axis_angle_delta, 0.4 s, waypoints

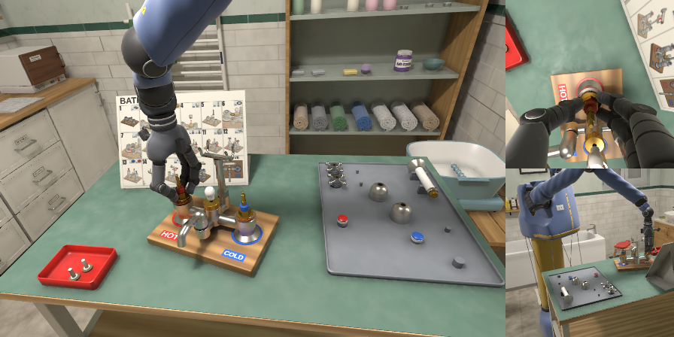R 859 103 119, 1 0 -100, 56 -83 1, 21, tips 0 -22 177, 15 21 179, -15 21 179. Base. Camera 227 148 552, 78 -31 -54, -40 -92 -6

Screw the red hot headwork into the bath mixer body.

position: 0.0 0.0 -0.1; rotation: 0.00 0.01 -1.00 7.5; gripper: 0.5; thumb: 0.0 1.3 -0.6; index: 0.0 -1.0 -0.5; middle: 0.0 -1.2 -0.5
base: 0.0 0.0 0.0
